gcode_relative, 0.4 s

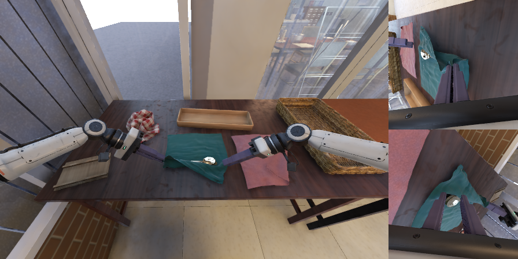R 437 -141 59, 1 75 -66, -35 62 70, 31. L 459 138 56, -1 -75 -66, -21 64 -74, 2. Base. Head 0 45. Camera 151 0 532, 71 0 -70, 0 -100 0

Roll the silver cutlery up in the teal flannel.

T1 G91 G1 X-19.9 Y12.8 Z-4.2 A-6.0 B-24.9 C23.0 S36.0
T2 G91 G1 X0.0 Y0.0 Z0.0 A0.0 B0.0 C0.0 S0.0
